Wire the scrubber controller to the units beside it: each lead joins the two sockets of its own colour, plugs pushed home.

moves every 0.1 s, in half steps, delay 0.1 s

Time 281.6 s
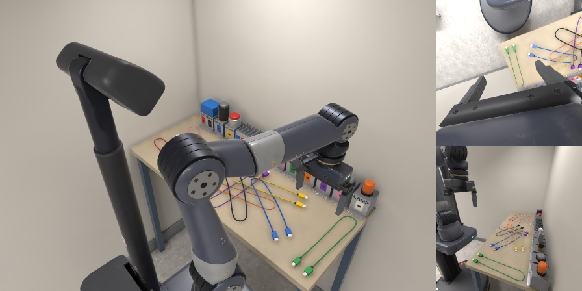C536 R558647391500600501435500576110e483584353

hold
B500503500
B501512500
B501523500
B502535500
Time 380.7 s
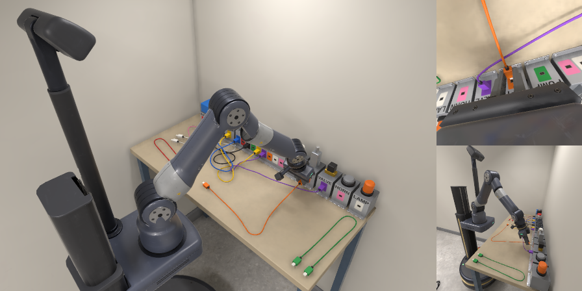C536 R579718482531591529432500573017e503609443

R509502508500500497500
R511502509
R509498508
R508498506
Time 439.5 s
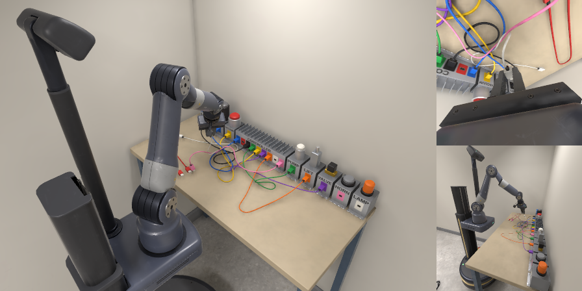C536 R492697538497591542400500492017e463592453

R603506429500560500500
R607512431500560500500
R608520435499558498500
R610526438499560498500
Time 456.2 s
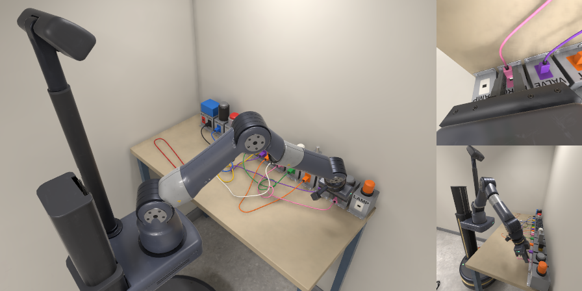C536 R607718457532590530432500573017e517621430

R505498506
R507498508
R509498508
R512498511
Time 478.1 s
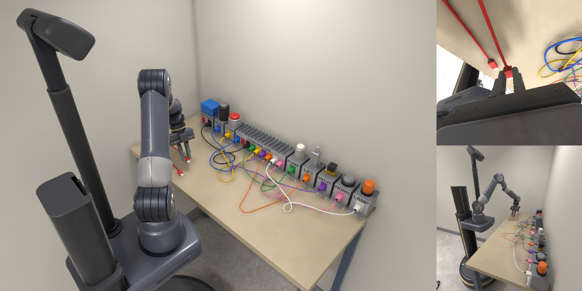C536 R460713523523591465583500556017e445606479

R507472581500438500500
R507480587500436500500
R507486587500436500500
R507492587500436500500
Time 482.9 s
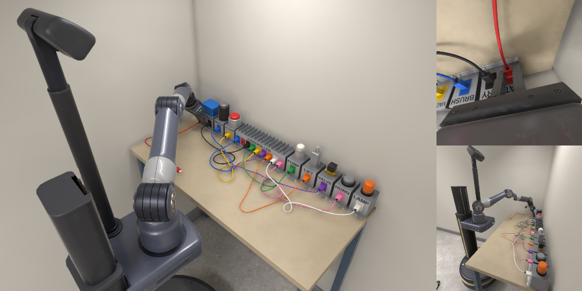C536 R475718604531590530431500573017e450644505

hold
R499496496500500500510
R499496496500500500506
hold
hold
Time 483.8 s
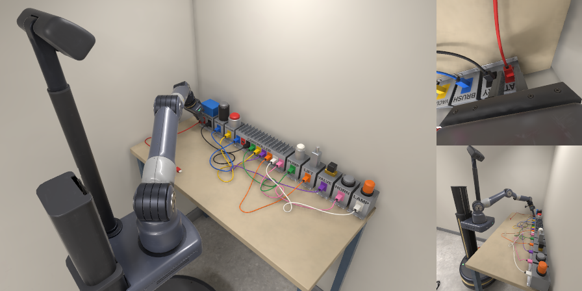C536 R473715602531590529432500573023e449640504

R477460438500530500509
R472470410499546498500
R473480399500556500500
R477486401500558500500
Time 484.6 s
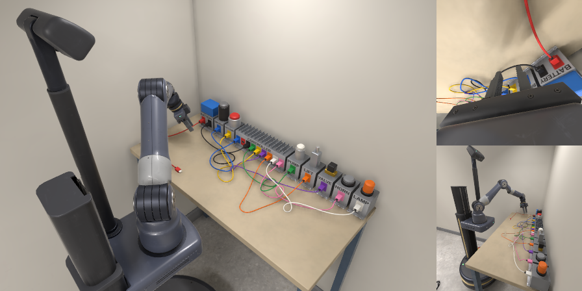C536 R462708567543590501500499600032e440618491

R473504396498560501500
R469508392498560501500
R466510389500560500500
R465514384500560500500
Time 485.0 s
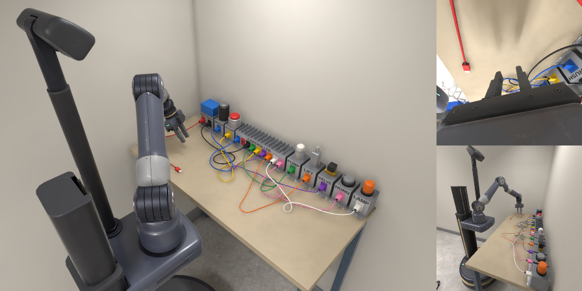C536 R455710544539590482543499590032e438611484

R466514386498554501500
R470514402498546501500
R477512425500536500500
R485508452500524500500
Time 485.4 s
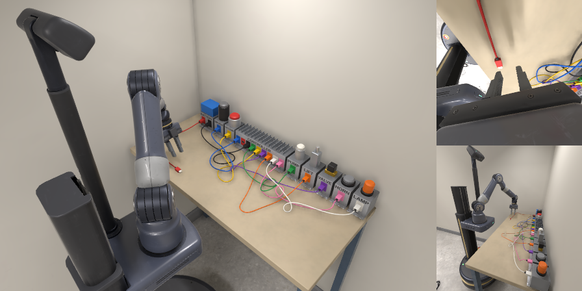C536 R449713523530590470571499570032e438605478

R492504475498512501500
R496500490498504501500
hold
hold
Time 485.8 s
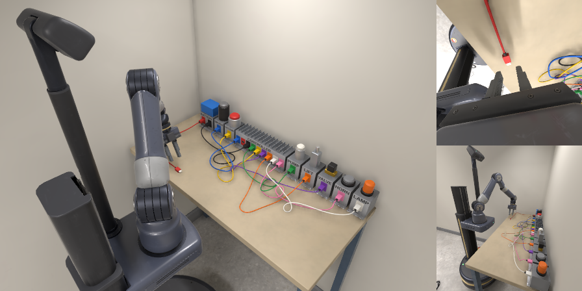C536 R448714520528590468575500566032e438604477

R502500499
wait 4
R502500499
hold
hold
hold
R502510496
R505522493501502502500
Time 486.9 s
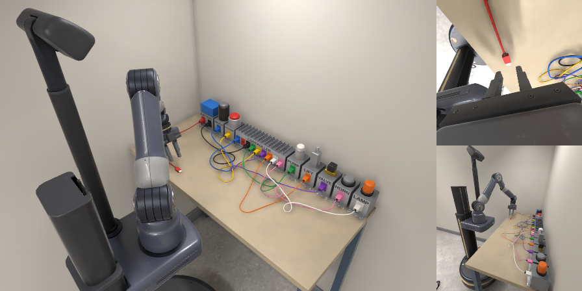C536 R448714520528590468575500566032e438605478

R506538489
R508546488
R505544490
R502532496
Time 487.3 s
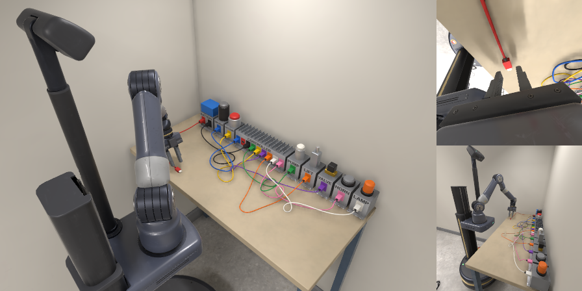C536 R449723519527591468576500565032e438608481

R500522497
R500516497
hold
hold
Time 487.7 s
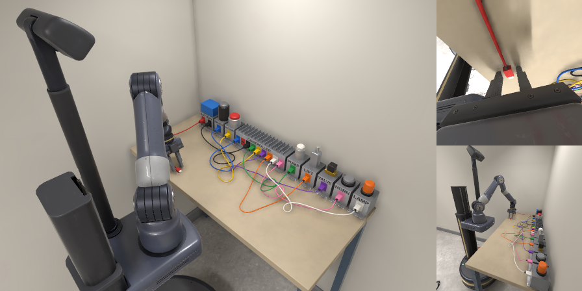C536 R449728518527591468576500565032e438610483

R500498497502500499468
hold
hold
hold
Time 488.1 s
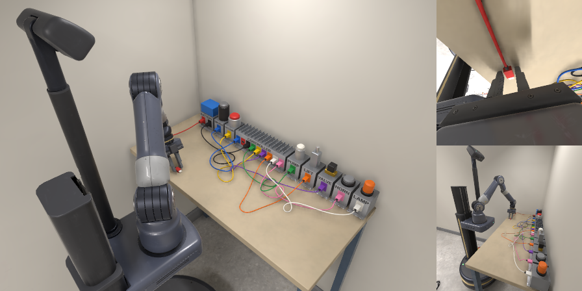C536 R449728518528591469576499565018e438610483

hold
hold
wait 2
R502486499
R502470499
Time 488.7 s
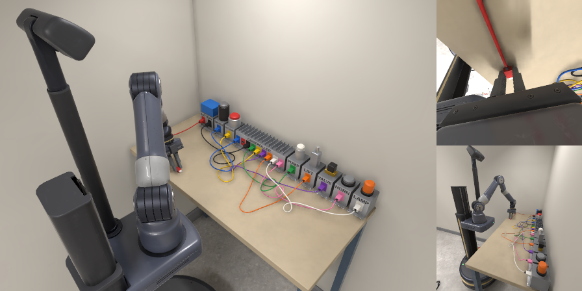C536 R449728518528591469576499565017e438609483

R500446500
R503428500
R511422504500492500500
R526428509498482501500
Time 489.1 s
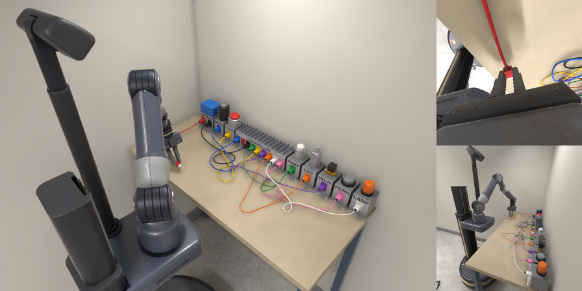C536 R449715519528591469575499566017e439603475

R548446519498464501500
R569462527500448500500
R580472531500440500500
R581476532500440500500
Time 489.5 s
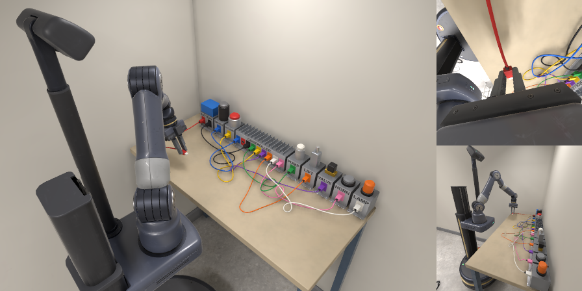C536 R461705523536591478552500586017e443599470

R580482534500440500500
R583486534502438499500
R581492532502436499500
R581496532500436500500
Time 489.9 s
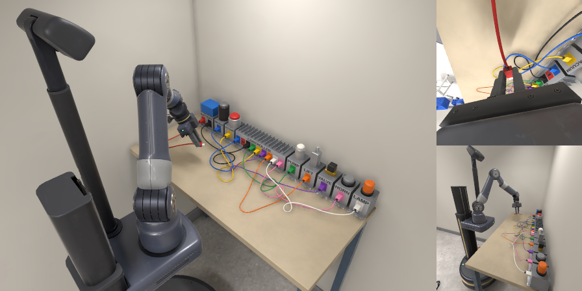C536 R479701531542591497509500600017e449596466

R580504534500438500500
R581512532500438500500
R583520531500440500500
R583528531500444500500
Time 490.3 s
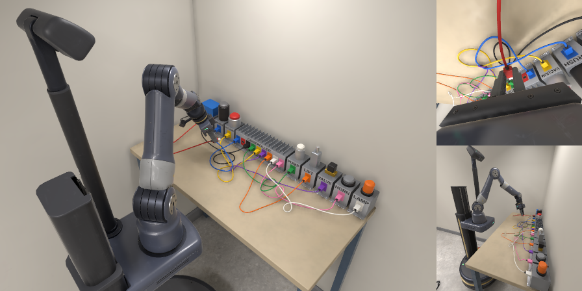C536 R497703538539591515464500593017e458597466

R584540533500452500500
R580546531502462499500
R561544524502474499500
R536538517500484500500
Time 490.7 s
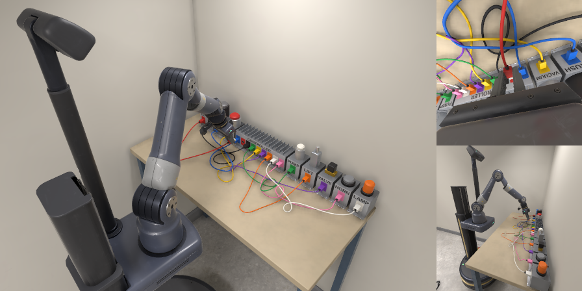C536 R514712545532591527436500577017e469604472

R519532513
R511524506
R504512502
R502502499
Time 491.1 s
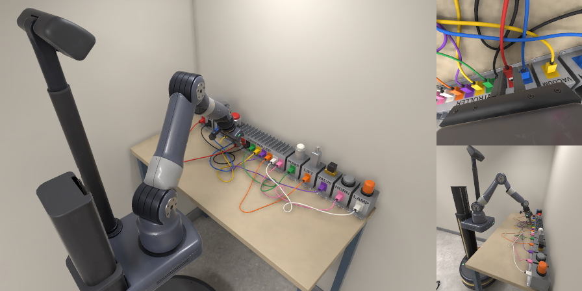C536 R518718548531591528432500573017e472608476

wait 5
R499498498
hold
hold
hold
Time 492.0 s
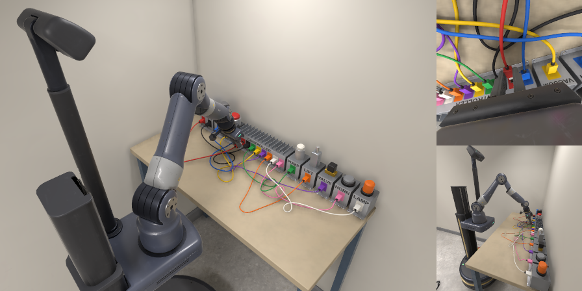C536 R518718548531591528432500573017e472608476

R503498503503498500500
R507498508504498499500
R509498508
R508498506
R507498505
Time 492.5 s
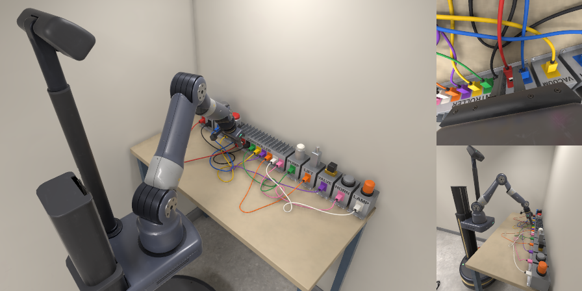C536 R520718550531590530431499573017e473609476

R507498505
R508498506
R510498505
R509498508
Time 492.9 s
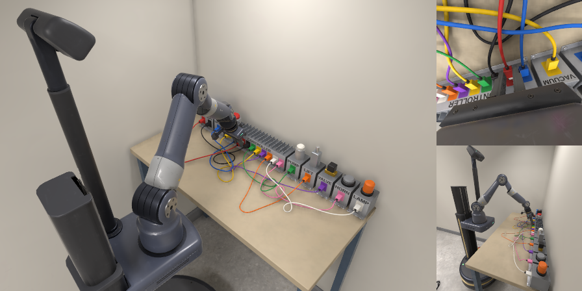C536 R521718551531590530432500573017e474610477

R512498511
R516498515
R517498517
R517498517
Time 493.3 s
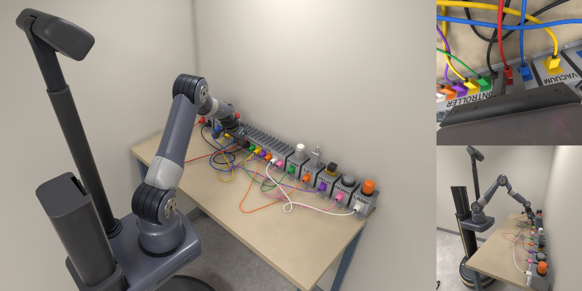C536 R522718552530591529432500573017e475612478

R515498514506498498500
R507498508
R500498500
R497498497
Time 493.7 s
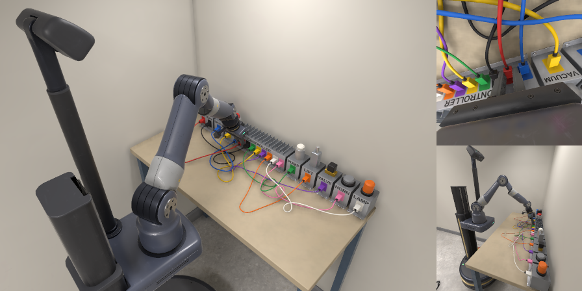C536 R523718552530591530431499573017e475612478

R496498495
hold
hold
hold
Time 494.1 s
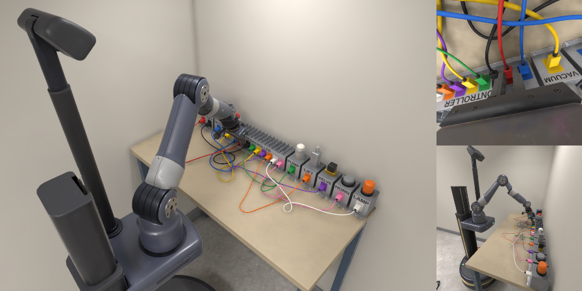C536 R523718552531590531431499573017e475611478

R496498495500500500510
R496498495500500500506
hold
hold
R499494496
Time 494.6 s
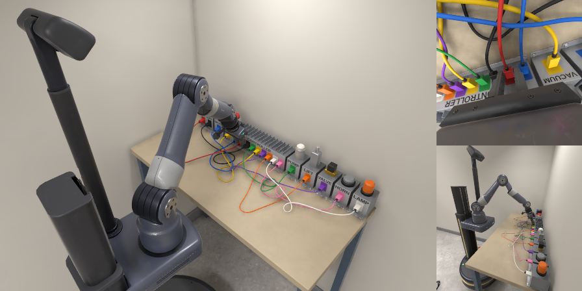C536 R522718552531590531431499573023e474611478

R496486493
R489470488
R480454480
R472436471500500500537
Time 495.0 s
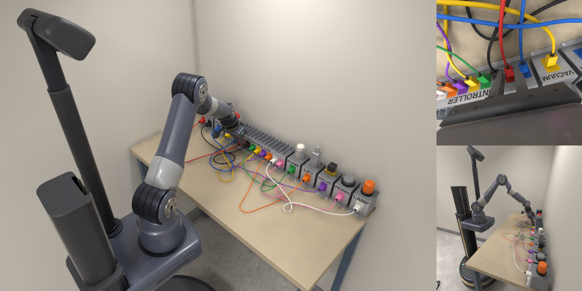C536 R521714551531590531431499573023e472607474

R462426459
R457428457498500501500
R461438462
R472454471497498500500
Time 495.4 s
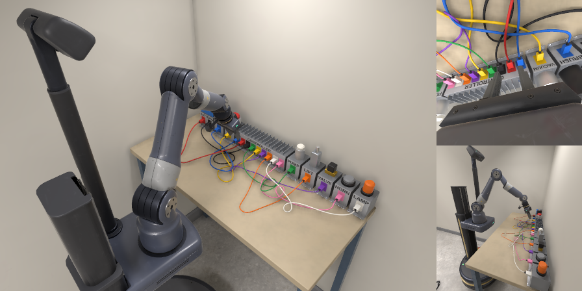C536 R513700543531590530431499572047e464597462

R483470480
R491484489
hold
R500498497
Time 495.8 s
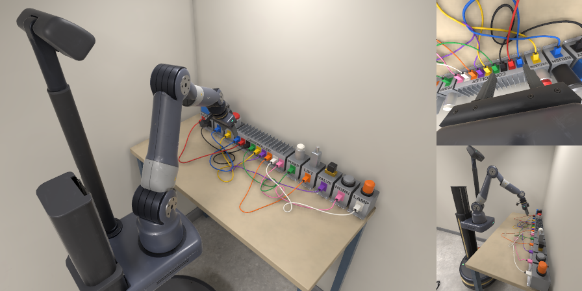C536 R509694540531590530430500572060e462594459

R500498497
hold
hold
hold
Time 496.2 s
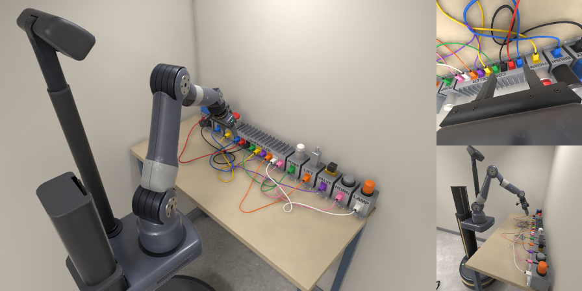C536 R509694539531590529430500572060e462594459

hold
hold
hold
hold
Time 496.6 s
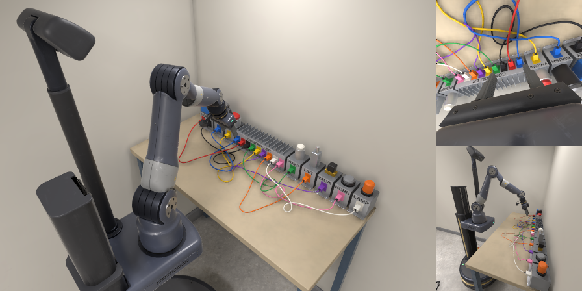C536 R509694539531590529430500572060e462594459

done
